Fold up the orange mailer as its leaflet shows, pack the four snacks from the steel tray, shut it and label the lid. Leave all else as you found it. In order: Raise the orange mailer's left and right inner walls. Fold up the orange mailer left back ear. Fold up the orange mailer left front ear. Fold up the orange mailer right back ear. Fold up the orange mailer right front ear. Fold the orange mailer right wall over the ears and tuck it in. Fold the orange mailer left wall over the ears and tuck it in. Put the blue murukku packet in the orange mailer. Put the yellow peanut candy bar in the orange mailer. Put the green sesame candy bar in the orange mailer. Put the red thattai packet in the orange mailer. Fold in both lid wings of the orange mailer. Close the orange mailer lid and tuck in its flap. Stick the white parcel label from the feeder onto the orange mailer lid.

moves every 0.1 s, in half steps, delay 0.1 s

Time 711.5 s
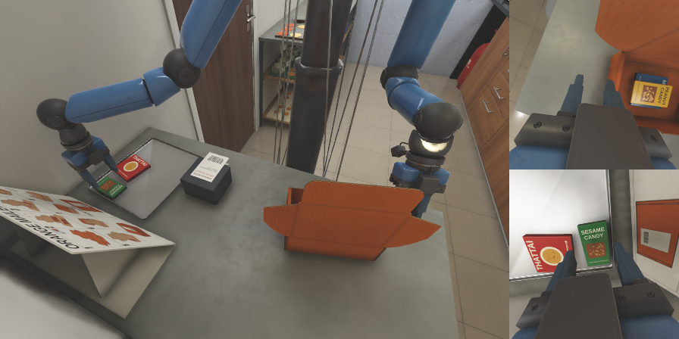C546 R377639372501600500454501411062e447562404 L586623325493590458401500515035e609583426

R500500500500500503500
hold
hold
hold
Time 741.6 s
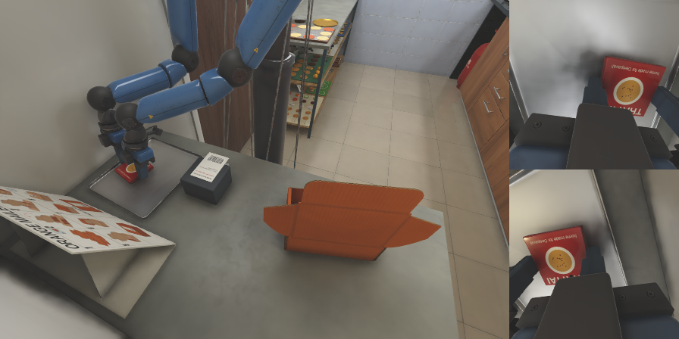C546 R379644400496598481422509561000e435582470 L400644383482598492422491561000e486567410

R506440497 L494438506
R506436497 L496432504
R506436497 L494434506
R503444497 L494444506
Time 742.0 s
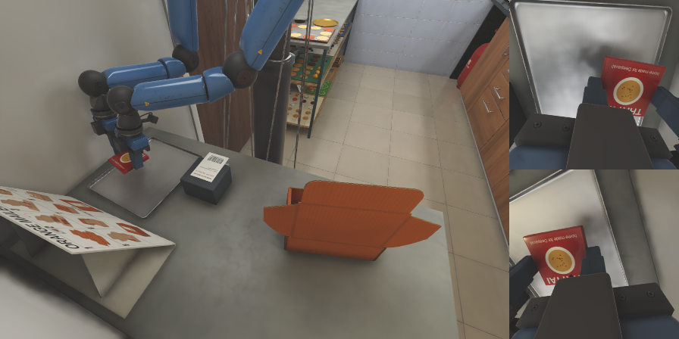C546 R379631400496598481422509562000e435582470 L400631383482598491422491561000e488568410

R503458497 L494456506
R504476496 L496474504
R506490497 L496488504
hold
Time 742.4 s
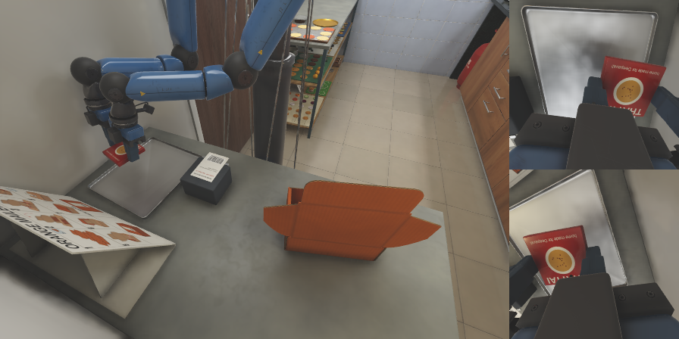C546 R379625400496598481422509561000e434582469 L400625383482598492422491561000e488569410

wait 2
B500500501
B500502504
B500503507
B500505509
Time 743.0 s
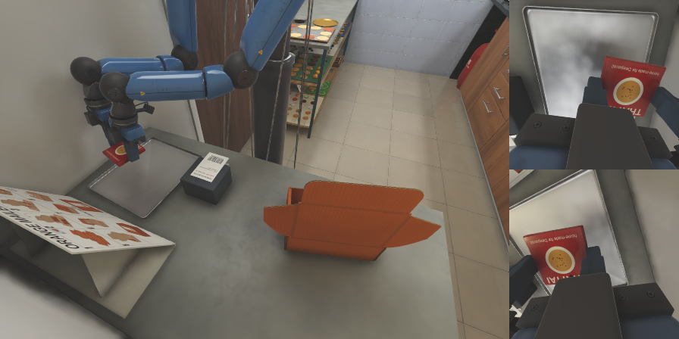C546 R380625399497598481421510561000e435582468 L401625382482598491421491561000e489568410

B500506511
B500507513
B500507514
B500508515
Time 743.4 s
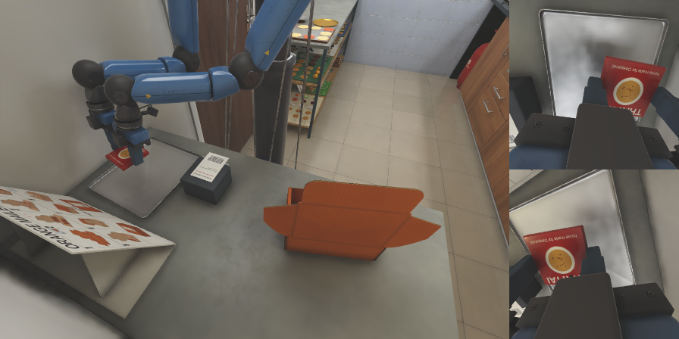C546 R385625393497598481419509558000e437582464 L407625377482598491419491558000e494568408

B500508516
B500508517
B500508516
B500508515
